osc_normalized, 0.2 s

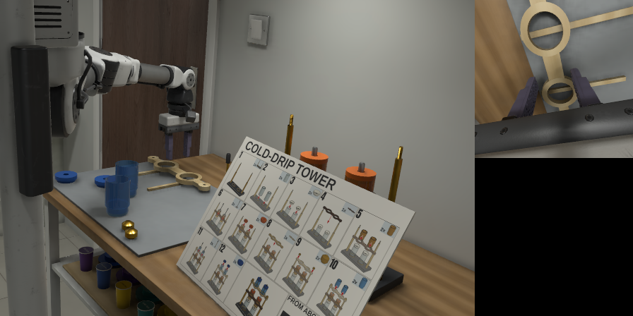R 876 293 80, 1 -1 -100, -98 21 -1, 50. Base. Camera -218 -710 548, 77 56 -30, 60 -79 8

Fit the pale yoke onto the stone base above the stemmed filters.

[0.000, 0.001, -0.035, 0.008, 0.010, 0.002, 0.09, 0.000, 0.000, 0.000]
